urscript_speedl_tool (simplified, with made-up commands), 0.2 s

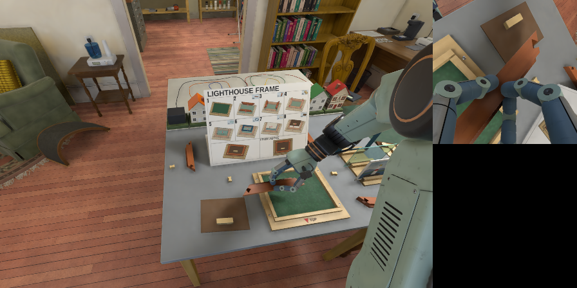R 191 540 341, -63 76 -18, -48 -19 86, 9, tips 0 -17 145, 3 2 140, -10 13 144. Base. Camera 659, 0 72 69, 100 0 0

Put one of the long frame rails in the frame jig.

speedl(in_tool([-0.146, -0.150, -0.048, 0.24, 0.04, 0.33]), a=5)
rq_move(255)
set_thumb([0.000, 0.000, 0.000])
set_index([0.000, 0.000, 0.000])
set_middle([0.000, 0.000, 0.000])
set_base([0.000, 0.000, 0.00])
